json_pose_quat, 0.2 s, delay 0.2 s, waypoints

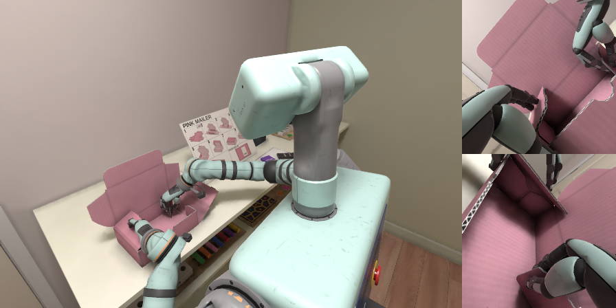R 565 -72 34, 17 0 -99, 53 85 9, 0, tips 14 35 104, 18 45 106, 4 43 104. L 499 82 73, 52 -3 -86, -85 5 -52, 81, tips 12 11 103, 19 -90 104, 3 -90 106. Base. Camera -26 303 632, 55 -69 -47, -78 -62 0
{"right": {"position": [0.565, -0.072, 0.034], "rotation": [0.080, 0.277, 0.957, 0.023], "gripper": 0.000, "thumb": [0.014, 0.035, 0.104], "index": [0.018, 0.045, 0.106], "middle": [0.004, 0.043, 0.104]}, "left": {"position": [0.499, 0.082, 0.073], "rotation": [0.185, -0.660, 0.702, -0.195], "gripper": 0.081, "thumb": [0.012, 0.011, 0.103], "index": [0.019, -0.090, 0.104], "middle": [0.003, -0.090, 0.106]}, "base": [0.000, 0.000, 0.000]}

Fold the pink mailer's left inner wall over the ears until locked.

{"right": {"position": [0.566, -0.074, 0.036], "rotation": [0.079, 0.275, 0.958, 0.022], "thumb": [0.016, 0.060, 0.092], "index": [0.016, 0.026, 0.097], "middle": [0.004, 0.037, 0.101]}, "left": {"position": [0.500, 0.080, 0.069], "rotation": [0.173, -0.655, 0.712, -0.186], "gripper": 0.072, "thumb": [0.017, 0.004, 0.105], "index": [0.020, -0.086, 0.106], "middle": [0.003, -0.091, 0.106]}, "base": [0.000, 0.000, 0.001]}
